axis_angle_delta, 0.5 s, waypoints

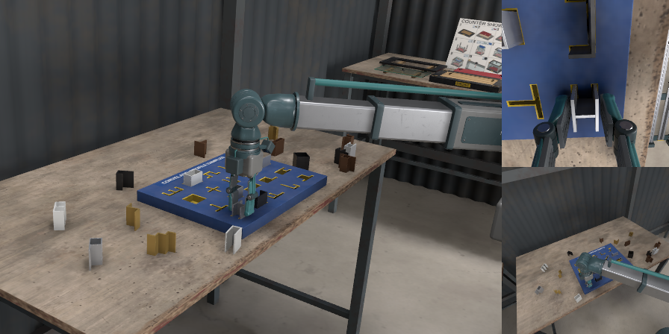R 640 469 900, 0 0 -100, -100 2 0, 30. Base. Camera -9 1518 1465, 48 -80 -36, -84 -54 6

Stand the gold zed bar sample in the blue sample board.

position: 0.0 -0.1 2.7; rotation: 0.64 -0.77 -0.06 0.1; gripper: 3.3
